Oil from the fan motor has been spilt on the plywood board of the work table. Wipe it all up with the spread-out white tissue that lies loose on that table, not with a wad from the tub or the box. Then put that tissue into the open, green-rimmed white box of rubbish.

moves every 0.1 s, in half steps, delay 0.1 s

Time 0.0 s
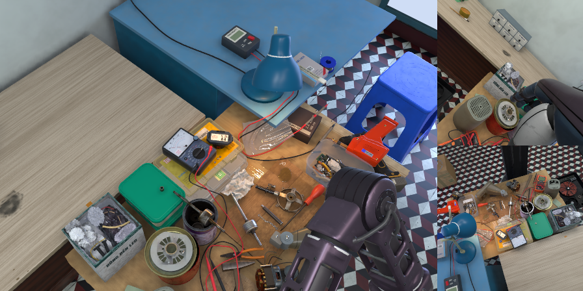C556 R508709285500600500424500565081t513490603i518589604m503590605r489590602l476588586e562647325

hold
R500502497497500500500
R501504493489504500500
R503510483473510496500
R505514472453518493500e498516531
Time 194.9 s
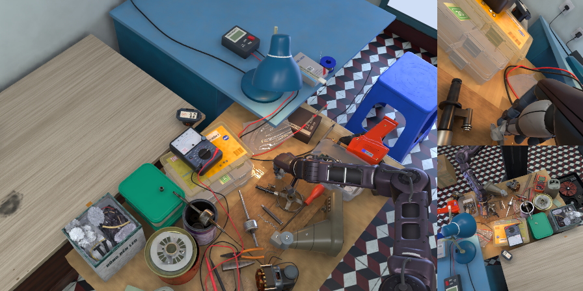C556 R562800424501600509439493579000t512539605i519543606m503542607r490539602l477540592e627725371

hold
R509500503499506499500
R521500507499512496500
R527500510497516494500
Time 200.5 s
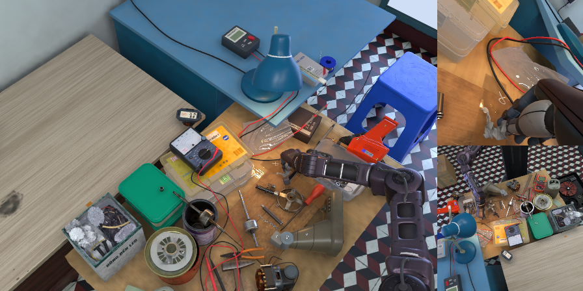C556 R570803429510599503458502591000t512539605i519543606m503542607r490539602l477540592e623727371

R500498500500512500500
R501500501499514499500
R500500503499512499500
R500498503500512500500
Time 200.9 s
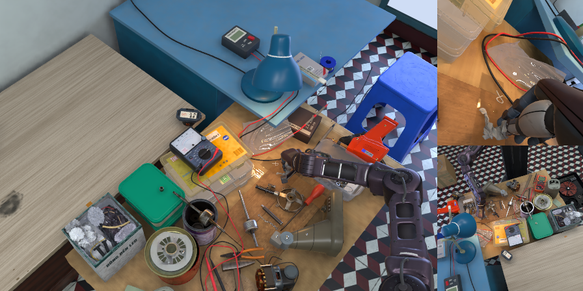C556 R570803430511599501465503594000t512539605i519543606m503542607r490539602l477540592e623727372

R501498501500512500500
R501498501500512500500
R501498501500512500500
R503498503500512500500
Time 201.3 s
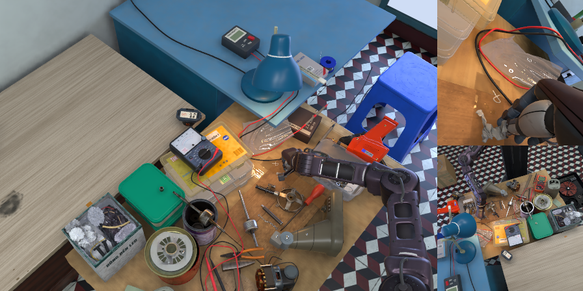C556 R570803430511599500473503596000t512539605i519543606m503542607r490539602l477540592e621728372

R503498503499512499500e492494503
R501498501499510499500
R499498501500510500500
R500500500500508500500
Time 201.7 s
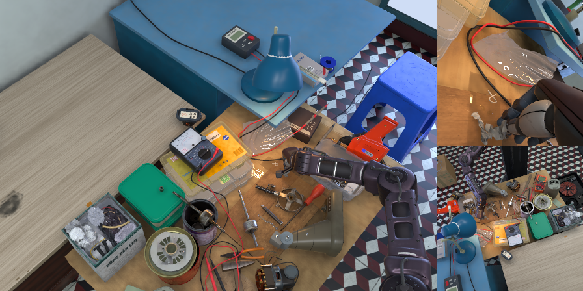C556 R571803431511599499481504598000t512539605i519543606m503542607r490539602l477540592e620727372

hold
hold
R500498500
R501498501
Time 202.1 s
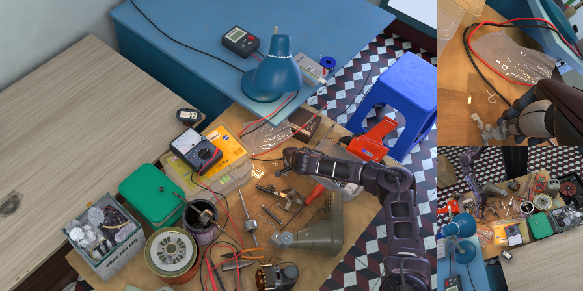C556 R571803431511599498483504599000t512539605i519543606m503542607r490539602l477540592e619728373

hold
hold
hold
R500498500
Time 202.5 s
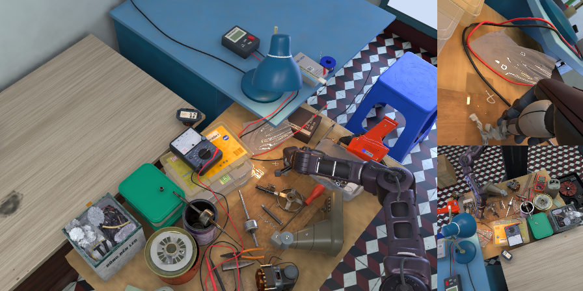C556 R571803432511599498483504599000t512539605i519543606m503542607r490539602l477540592e619728373

hold
R500498500
hold
hold
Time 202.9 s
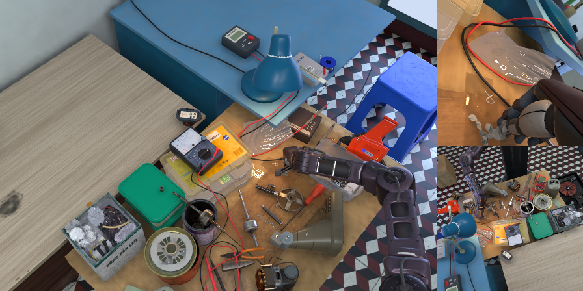C556 R571803432511599498483504599000t512539605i519543606m503542607r490539602l477540592e619728373

R500500500
hold
hold
R501498499
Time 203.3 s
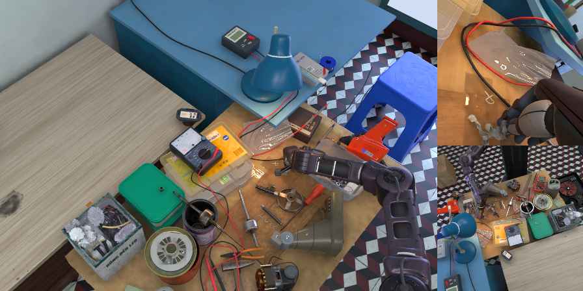C556 R571803432511599498483504599000t512539605i519543606m503542607r490539602l477540592e619728373

hold
R501498501
hold
hold
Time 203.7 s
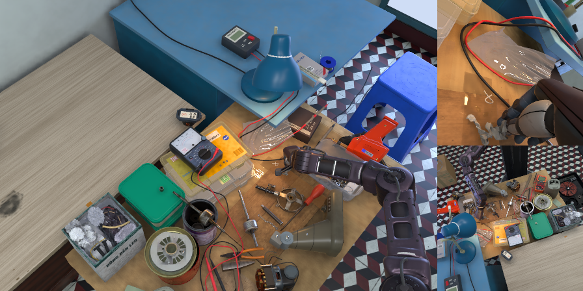C556 R571803433511599498483504599000t512539605i519543606m503542607r490539602l477540592e619728373

hold
R500498500
hold
R500498500
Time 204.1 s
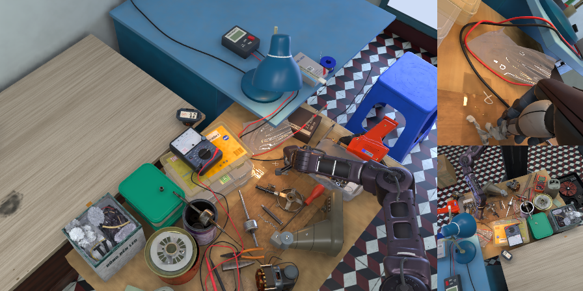C556 R571803433511599498483504599000t512539605i519543606m503542607r490539602l477540592e618728373

hold
R500498500
hold
hold
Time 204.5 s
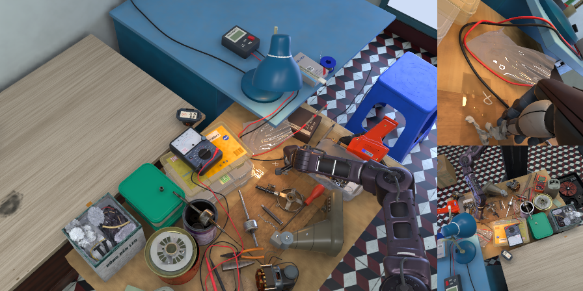C556 R571803433511599498483504599000t512539605i519543606m503542607r490539602l477540592e618728373

R501498499
hold
R500498500
R500498500
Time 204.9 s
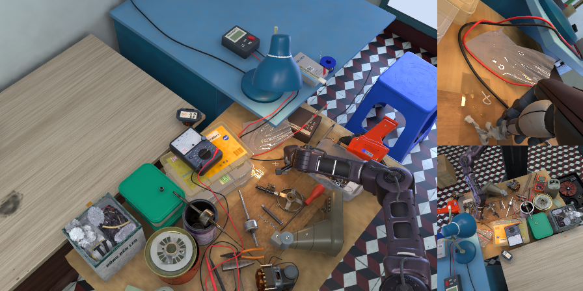C556 R571803433511599498483504599000t512539605i519543606m503542607r490539602l477540592e618728373

R500498500
hold
hold
hold
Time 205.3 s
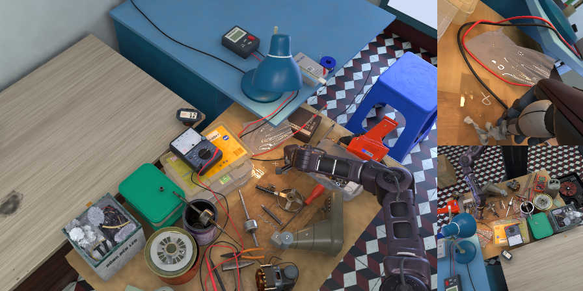C556 R572803434511599498483504599000t512539605i519543606m503542607r490539602l477540592e618728373

hold
hold
hold
R500498500
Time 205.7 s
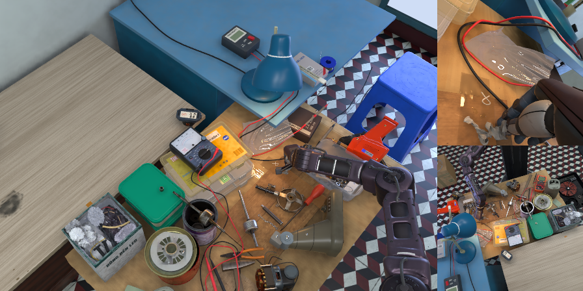C556 R572803434511599498483504599000t512539605i519543606m503542607r490539602l477540592e618728373

hold
R500498500
hold
R500500500
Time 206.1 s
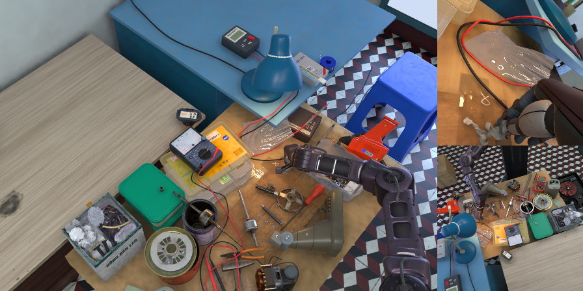C556 R572803434511599498483504599000t512539605i519543606m503542607r490539602l477540592e618728373

R500500500
R501498501
hold
R500498500
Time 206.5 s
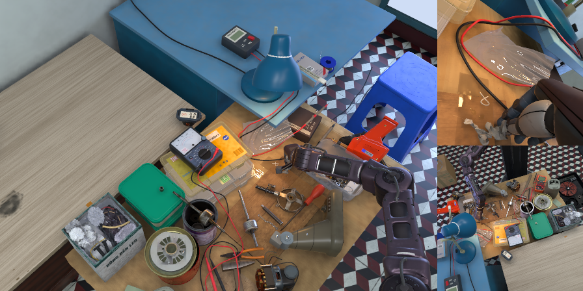C556 R572803434511599498483504599000t512539605i519543606m503542607r490539602l477540592e618728373

hold
R500498500
R500498500
R500498500
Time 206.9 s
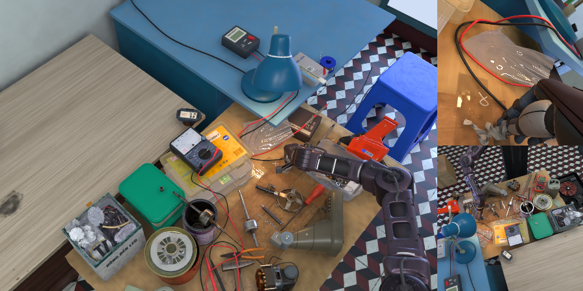C556 R572803435511599498483504599000t512539605i519543606m503542607r490539602l477540592e618728373

R500498500
R500498500
hold
R499498501
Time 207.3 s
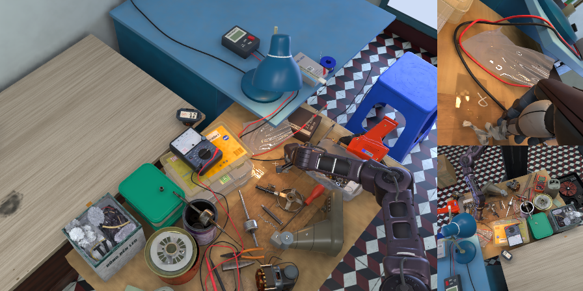C556 R572803435511599498483504599000t512539605i519543606m503542607r490539602l477540592e618728373

hold
hold
R500500500
hold
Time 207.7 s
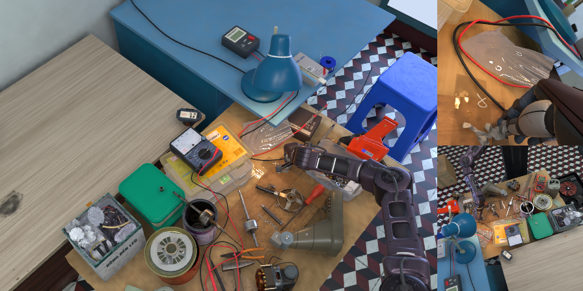C556 R572803435511599498483504599000t512539605i519543606m503542607r490539602l477540592e617728373

R500498500
hold
R497496500
R493494496
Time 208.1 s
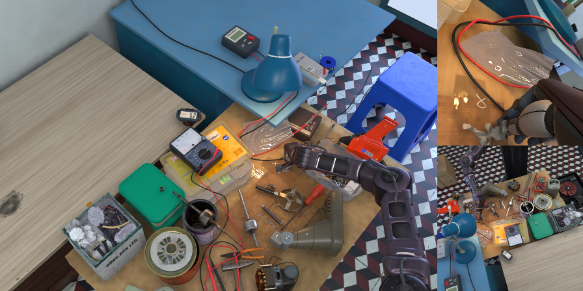C556 R572803436511599498483504599000t512539605i519543606m503542607r490539602l477540592e617728373

R489490489
R489490486
R487488487
R487490487
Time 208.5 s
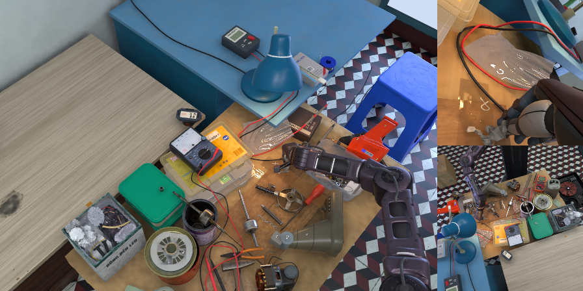C556 R570801434511599498483503599000t512539605i519543606m503542607r490539602l477540592e617728373

R486490486500498500500
R484494482501486501500
R484496479504472504500
R484498476506462506500
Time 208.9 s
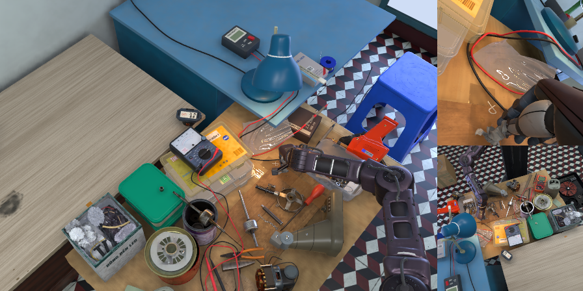C556 R567800431510599500477503597000t512539605i519543606m503542607r490539602l477540592e618727373

R483498478506460506500
R483500478506460506500
R481500476504460507500
R483500478504460507500
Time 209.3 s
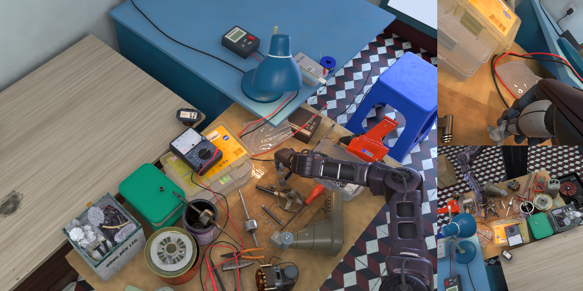C556 R563800427506600506451497587000t512539605i519543606m503542607r490539602l477540592e623726372

R483500478506462506500
R490500485504476504500
hold
R500498497
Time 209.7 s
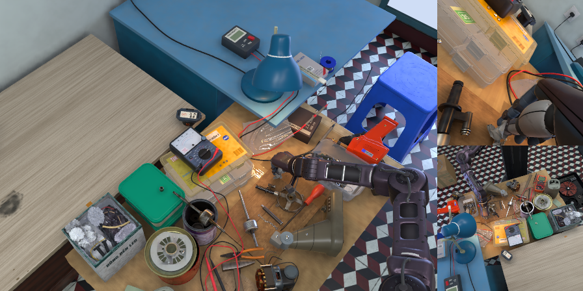C556 R560800424501600510434493575000t512539605i519543606m503542607r490539602l477540592e625726371

hold
R499498499500500500500
hold
hold
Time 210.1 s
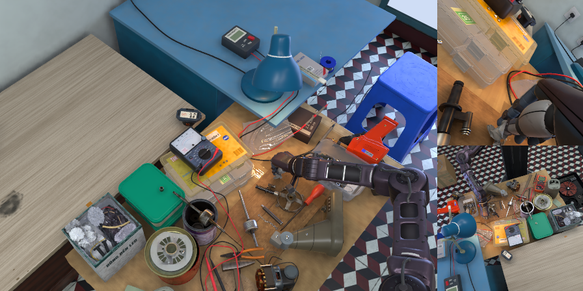C556 R560800424500600510434493575000t512539605i519543606m503542607r490539602l477540592e626726371

hold
hold
hold
hold
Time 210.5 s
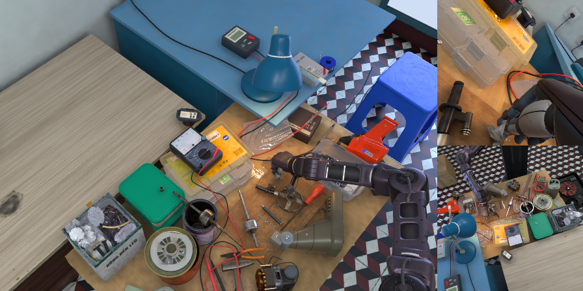C556 R560800424500600510434493575000t512539605i519543606m503542607r490539602l477540592e625726371

hold
hold
hold
R501498499
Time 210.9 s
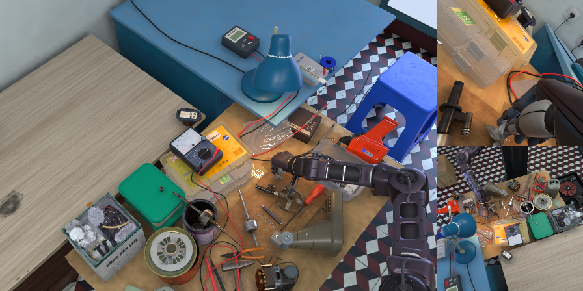C556 R560800424500600510434493575000t512539605i519543606m503542607r490539602l477540592e625726371

R511500503500504497500
R523502508501506496500
R531502511501508496500
R531504511501510496500
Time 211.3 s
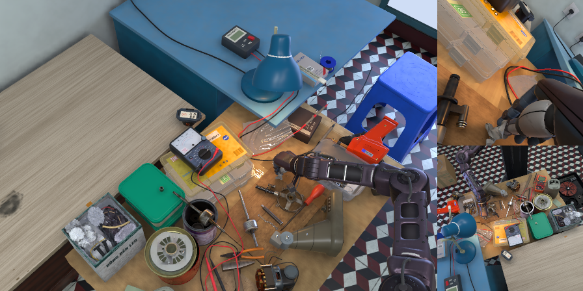C556 R563800426503599510436494577000t512539605i519543606m503542607r490539602l477540592e626725371

R523508511
R514512511
R511512506501500499500
R514508503
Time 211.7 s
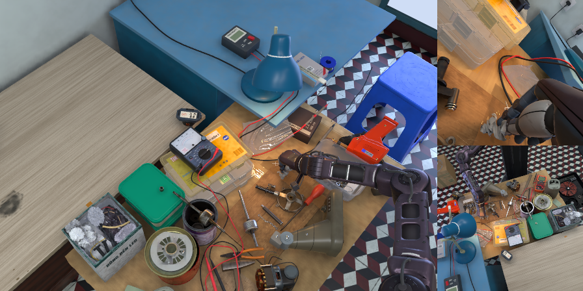C556 R568802428504599510439495579000t512539605i519543606m503542607r490539602l477540592e627726370

R518504501
R520500503
R517498508
R514498514
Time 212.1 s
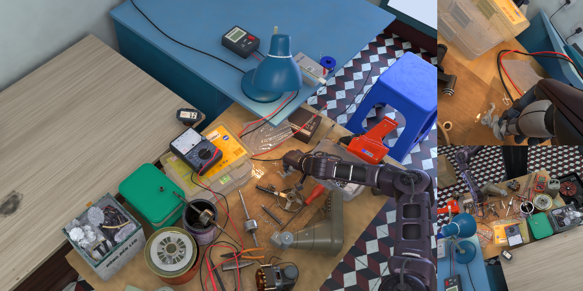C556 R571803429505599511439495579000t512539605i519543606m503542607r490539602l477540592e628726370

R504498518
R496498518
R487498516e479500507
R482498510e473500510
